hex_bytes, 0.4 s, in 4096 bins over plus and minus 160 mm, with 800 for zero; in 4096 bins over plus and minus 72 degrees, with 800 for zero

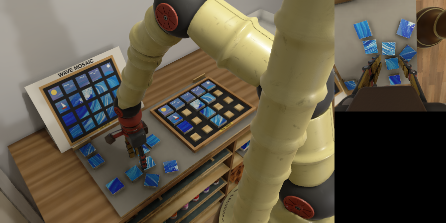R -146 855 623, 0 100 2, 52 1 -85, 59. Base. Camera 940, -3 70 71, 100 5 0

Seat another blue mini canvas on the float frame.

6BE8438B47FB8017678E5800800800
